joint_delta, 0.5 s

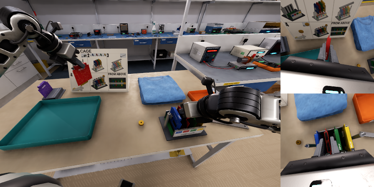R joints 76 46 -79 132 -128 80 61, 424 -94 126, 53 23 -82, 40 -92 0, 21. L joints 41 74 -9 110 -106 92 21, 463 419 255, 58 0 -81, -1 -100 -1, 11. Torso joints 360. Base. Head 16 40. Camera 122 23 443, 74 20 -64, 27 -96 0

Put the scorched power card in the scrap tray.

R483502490499476488501500 L500500500500500500500489 B500500500 E500500
